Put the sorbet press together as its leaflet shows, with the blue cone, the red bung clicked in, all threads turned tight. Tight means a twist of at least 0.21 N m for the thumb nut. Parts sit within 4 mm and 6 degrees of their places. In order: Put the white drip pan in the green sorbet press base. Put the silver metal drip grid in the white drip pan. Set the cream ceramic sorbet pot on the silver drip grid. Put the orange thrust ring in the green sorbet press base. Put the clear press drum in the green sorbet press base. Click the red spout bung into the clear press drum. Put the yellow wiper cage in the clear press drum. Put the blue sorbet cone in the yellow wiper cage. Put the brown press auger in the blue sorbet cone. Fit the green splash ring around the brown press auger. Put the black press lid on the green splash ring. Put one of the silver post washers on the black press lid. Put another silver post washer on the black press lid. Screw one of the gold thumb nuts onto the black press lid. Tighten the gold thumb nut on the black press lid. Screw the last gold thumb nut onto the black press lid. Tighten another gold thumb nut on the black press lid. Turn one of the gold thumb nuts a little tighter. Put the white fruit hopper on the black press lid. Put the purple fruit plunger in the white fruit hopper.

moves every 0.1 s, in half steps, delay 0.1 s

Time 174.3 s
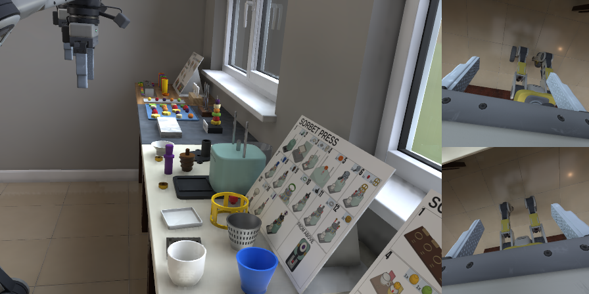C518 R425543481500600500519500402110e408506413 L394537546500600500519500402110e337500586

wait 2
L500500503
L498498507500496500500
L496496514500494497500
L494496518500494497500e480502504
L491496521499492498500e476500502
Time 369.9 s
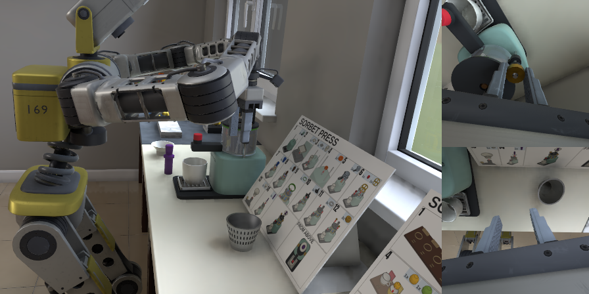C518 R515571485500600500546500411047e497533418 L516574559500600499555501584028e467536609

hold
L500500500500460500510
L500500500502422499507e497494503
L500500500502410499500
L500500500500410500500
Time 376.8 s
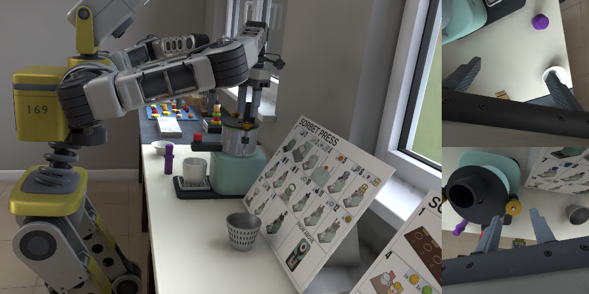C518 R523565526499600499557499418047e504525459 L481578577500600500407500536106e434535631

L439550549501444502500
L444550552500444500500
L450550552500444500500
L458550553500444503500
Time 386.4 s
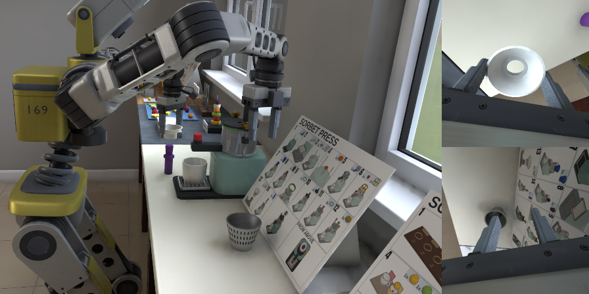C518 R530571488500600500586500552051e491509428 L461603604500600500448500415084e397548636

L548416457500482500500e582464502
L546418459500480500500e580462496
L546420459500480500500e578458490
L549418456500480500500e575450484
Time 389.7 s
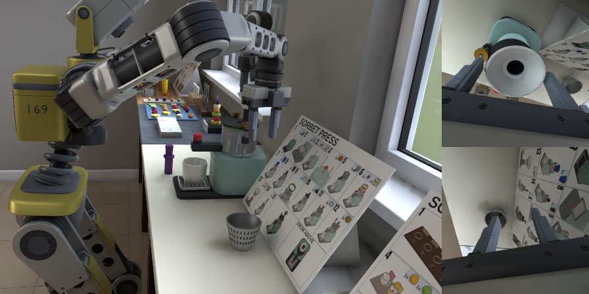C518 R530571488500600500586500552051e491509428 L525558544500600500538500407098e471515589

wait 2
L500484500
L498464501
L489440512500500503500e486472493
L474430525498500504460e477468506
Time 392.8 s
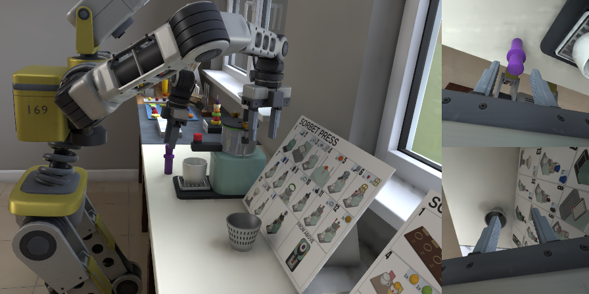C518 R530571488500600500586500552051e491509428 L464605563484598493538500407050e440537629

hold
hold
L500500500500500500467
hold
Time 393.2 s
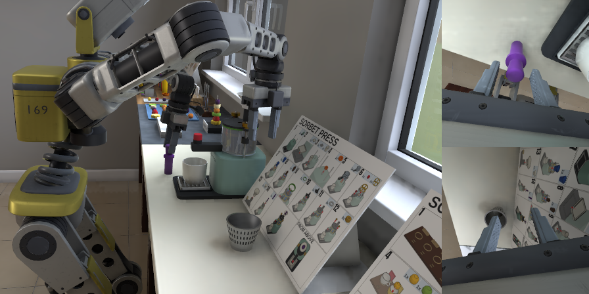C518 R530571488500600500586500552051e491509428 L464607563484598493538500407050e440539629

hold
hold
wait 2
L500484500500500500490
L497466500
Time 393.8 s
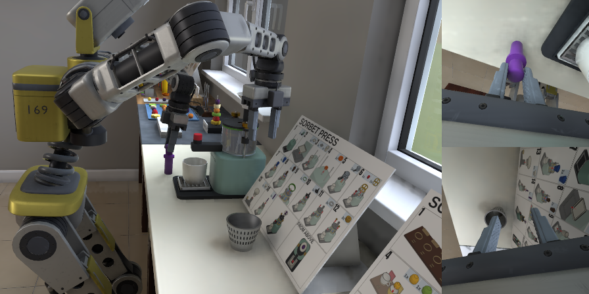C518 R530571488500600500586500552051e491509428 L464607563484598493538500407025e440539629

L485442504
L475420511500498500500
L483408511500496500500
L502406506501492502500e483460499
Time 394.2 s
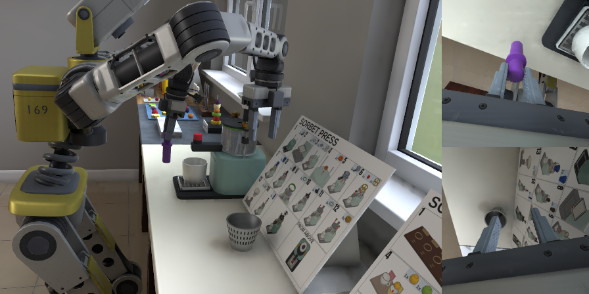C518 R530571488500600500586500552051e491509428 L461595564485599493538499408024e435535631

L530410498500486503500e507456486
L552414493500482503500e525458479
L562418493500482500500e532460473
L563420491502482499500
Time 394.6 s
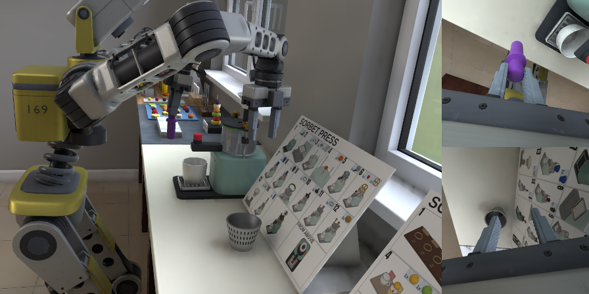C518 R530571488500600500586500552051e491509428 L467575564484598491547500412024e435526629

L563418491500482500500
L563418491500482500500
L562420490500482500500
L562420490502482499500
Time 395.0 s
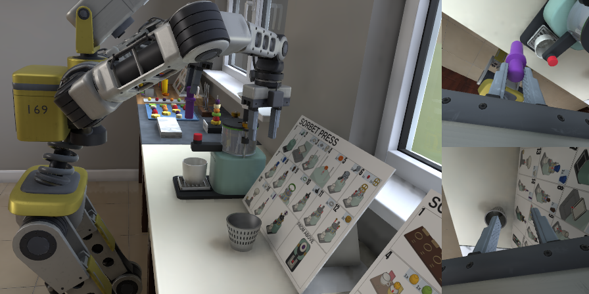C518 R530571488500600500586500552051e491509428 L481556562485598489559500419024e443517621

L563420491502480499500e530458451
L566422489499478498500e529458447
L568426485499474498500
L571432482502472499500
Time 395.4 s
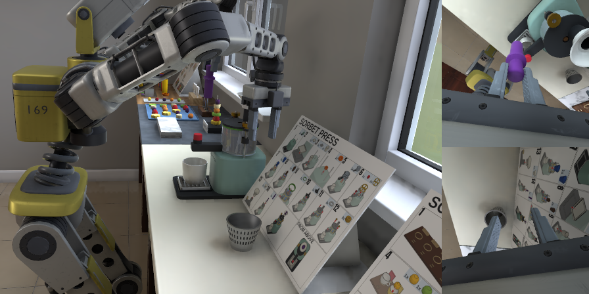C518 R530571488500600500586500552051e491509428 L495538560487598487571500429024e450508611

L570442478502470499500
L566456473502466499500
L559478471502464499500
L552498469499464498500
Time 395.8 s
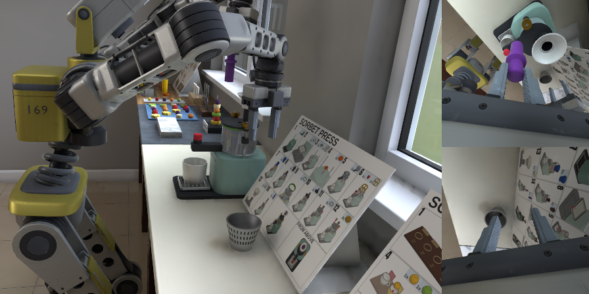C518 R530571488500600500586500552051e491509428 L510525554490598485585501448024e459502595

L548512467499464498500
L543520467502466499500
L538530468502468499500
L534540472500470500500e513508487
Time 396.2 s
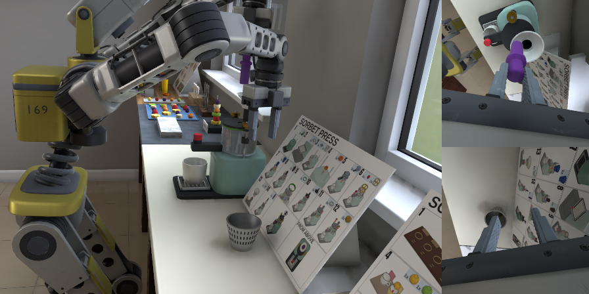C518 R530571488500600500586500552051e491509428 L520526548494598483595500470024e465503585

L521542485499482498500e505506503
L505534496
L498518501
L500506500
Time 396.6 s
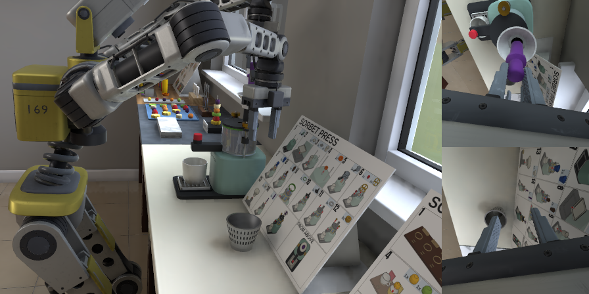C518 R530571488500600500586500552051e491509428 L525535543498598483599500487024e466505585

hold
hold
hold
L500506500501500502500
L500514500
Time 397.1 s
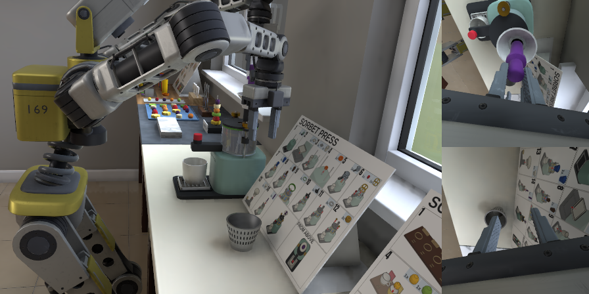C518 R530571488500600500586500552051e491509428 L526536543498598482599500486024e466505585

L500520500
L500518500
hold
L500502500
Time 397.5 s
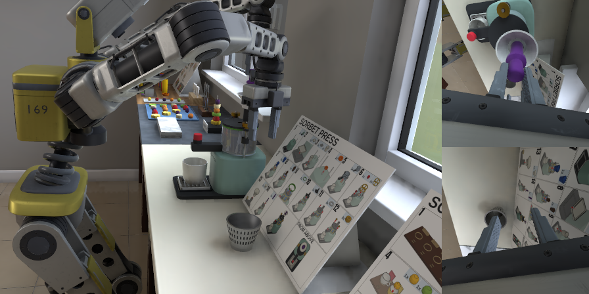C518 R530571488500600500586500552051e491509428 L525540543497599483599500486024e467506586

hold
hold
L499510498
L499522498
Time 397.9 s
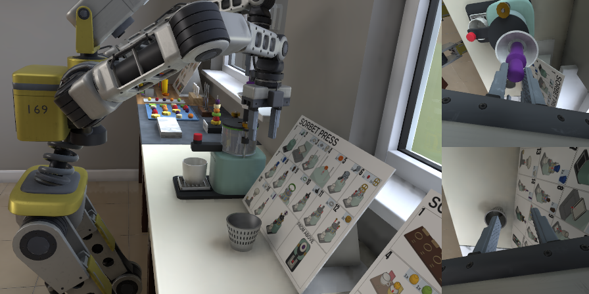C518 R530571488500600500586500552051e491509428 L525540543497599483599500486024e467506587

L500532500
L500538500
L500538500
L500532500
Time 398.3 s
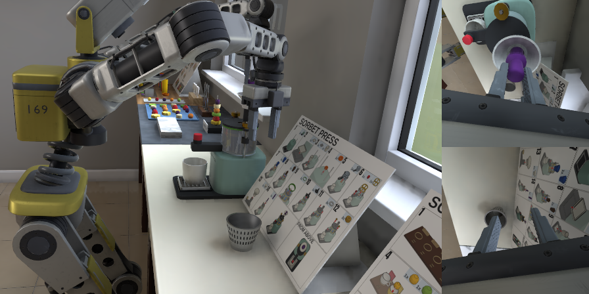C518 R530571488500600500586500552051e491509428 L525548543497599483599500486024e467509589

L500524500
L500518500e498500504
L500510500
hold
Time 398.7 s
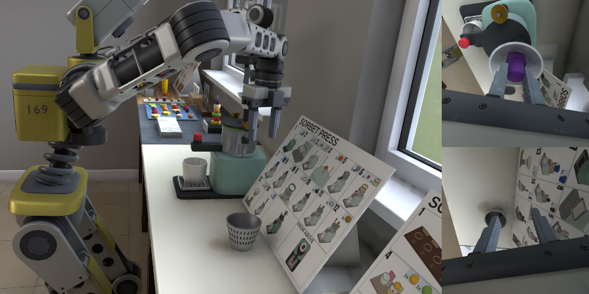C518 R530571488500600500586500552051e491509428 L525553543497598483599500486024e467511591

hold
L500500500500500500514
hold
hold
hold
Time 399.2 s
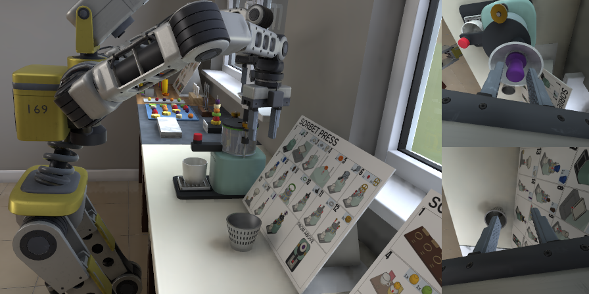C518 R530571488500600500586500552051e491509428 L525553543498598483599500486038e467510591

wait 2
L500486500
L498470501
L497446505
L494430518503500500522
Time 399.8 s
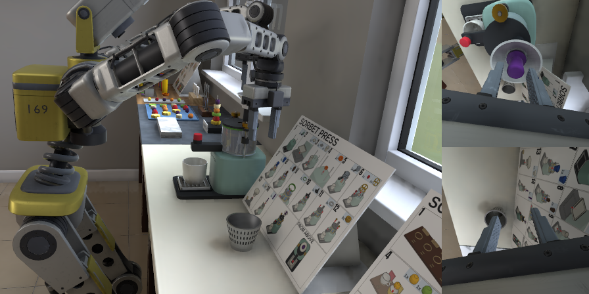C518 R530571488500600500586500552051e491509428 L525551543497598483599500486038e467509591

L483452548504500499500
L472486573507500499500e465490548
L470512588507500499500e459498560
L468526587507500499500e457508564
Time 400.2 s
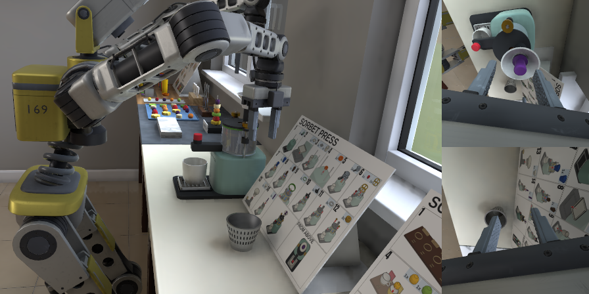C518 R530571488500600500586500552051e491509428 L522540553498599486599500486060e462506594

L468534587508500501500e459514563
L468534587508500501500
L468534587508500501500
L468534587509500498500
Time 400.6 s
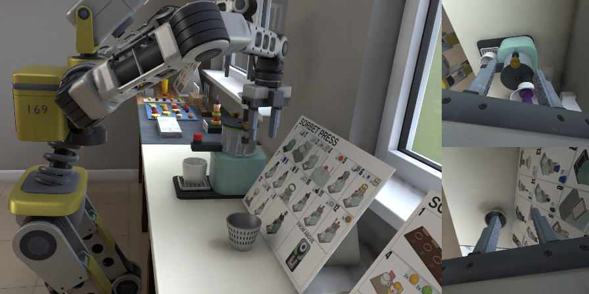C518 R530570488500600500586500552051e491509428 L515547572499600492599500486060e453509609

L469532584509500498500
L472528576507500499500e458516538
L479522556506500500500
L487512534
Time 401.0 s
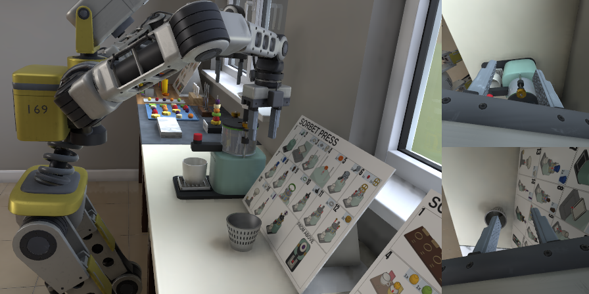C518 R530571488500600500586500552051e491509428 L509553589500600497599500486060e443514619

L496506517
L498502504
hold
hold
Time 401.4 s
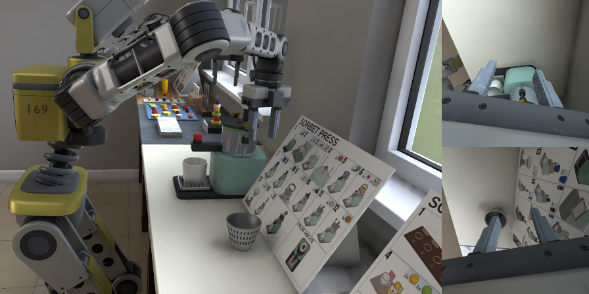C518 R530571488500600500586500552051e491509428 L507556596500600499599500486060e441515622

hold
hold
hold
hold
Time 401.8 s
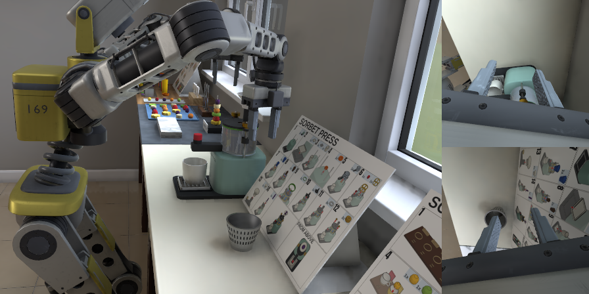C518 R530571488500600500586500552051e491509428 L507556596500600499599500486060e441515622

hold
hold
hold
hold
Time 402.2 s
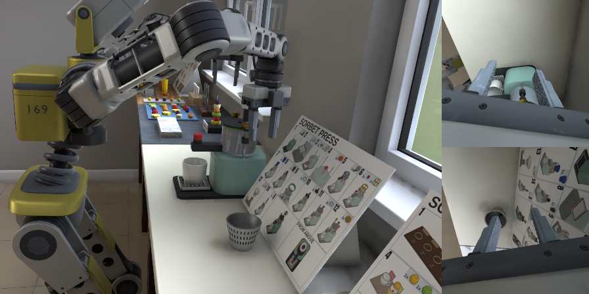C518 R530571488500600500586500552051e491509428 L507555596500600499599500486060e441515622

done
